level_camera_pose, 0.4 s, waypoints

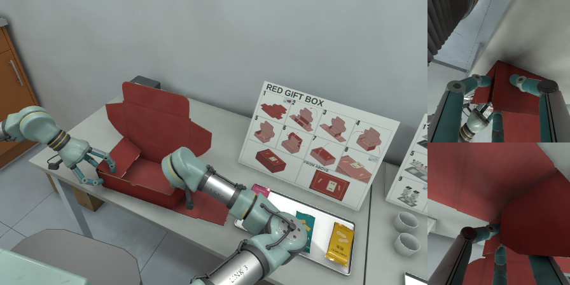R -50 706 600, -1 83 56, -96 -16 22, 0, tips 0 -5 144, 5 7 144, -4 7 145. L -303 692 594, 62 78 -4, -47 41 78, 42, tips 0 30 145, 21 -11 144, -26 -18 147. Base. Camera 746, 4 67 74, 100 -6 0
R487676400499583556404484522000t500500500i500500500m500500500 L424673399562578496453541578042t500500500i500500500m500500500 B500500500

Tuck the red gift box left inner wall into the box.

R487680400499585553404485523039t500528480i470478469m531476466 L424674399562578496452541577059t500506502i511493503m493500500
